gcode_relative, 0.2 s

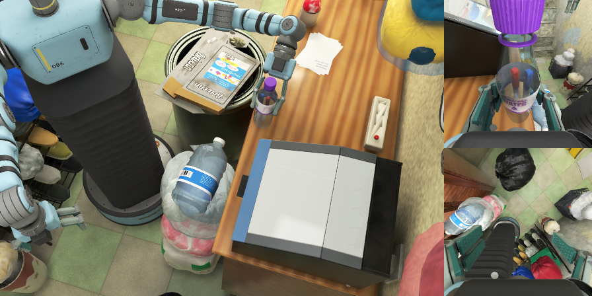R 553 -212 130, 0 0 -100, 0 -100 0, 120. L 469 428 97, 56 -68 -47, -77 -64 0, 55. Camera 938 17 1100, -37 21 -90, 48 88 1

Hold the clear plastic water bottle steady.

T1 G91 G1 X5.7 Y6.2 Z-1.2 A1.0 B-1.2 C4.5 S80.0
T2 G91 G1 X0.1 Y-4.2 Z10.0 A-0.5 B0.1 C-0.5 S45.5
